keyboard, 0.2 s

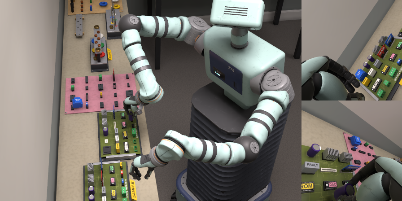R -81 1261 1309, -1 100 2, -78 -2 63, 9, tips 13 25 104, 13 53 105, 6 38 52. L -25 1136 892, 0 100 0, 99 0 -14, 10, tips 13 -28 105, 18 -51 105, 4 -51 106. Base. Camera 2160, 0 67 74, 100 0 0

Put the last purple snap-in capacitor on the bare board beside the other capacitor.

R> a6 s23 q16 x9 L> x1
